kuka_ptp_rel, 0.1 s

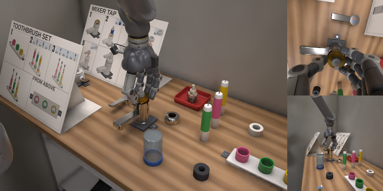R joints 44 42 32 105 -44 49 5, 569 -180 117, 1 0 -100, 98 -22 1, 43, tips 0 -31 176, 30 20 176, 0 35 179, -30 22 176. Torso joints 863. Base. Camera -111 -482 616, 76 33 -56, 38 -93 -2

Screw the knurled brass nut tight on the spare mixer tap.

PTP_REL {A1 -2.14, A2 -0.52, A3 -2.57, A4 -0.27, A5 2.78, A6 -0.40, A7 9.75}
GRIP(28.5)
